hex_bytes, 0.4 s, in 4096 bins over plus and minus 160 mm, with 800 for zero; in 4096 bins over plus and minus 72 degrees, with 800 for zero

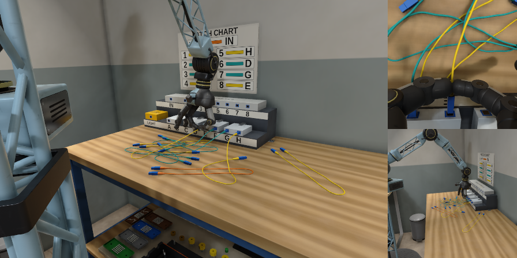R 8 288 985, -14 99 -1, -78 -10 61, 0, tips 0 -11 158, 30 95 176, 0 8 161, -30 95 177. Base. Camera 347, -1 28 96, 100 4 0

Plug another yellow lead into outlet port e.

76E8017EE800800800FFF800800800800800800800800800800800800800800800
